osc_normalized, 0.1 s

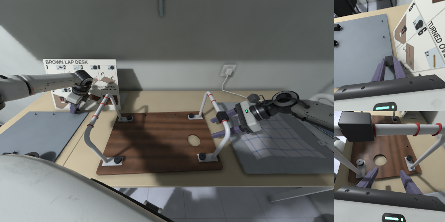R 530 -58 72, -10 66 -74, 99 15 0, 80. L 383 724 41, -23 57 -79, 93 37 -1, 27. Base. Head 22 45. Camera 146 31 502, 66 27 -70, 38 -93 0

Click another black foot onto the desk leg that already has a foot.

[0.000, 0.000, 0.000, 0.000, 0.000, 0.000, -0.26, 0.005, -0.011, 0.083, 0.000, 0.000, 0.000, 1.00, 0.000, 0.000, 0.000, 0.000, 0.000]
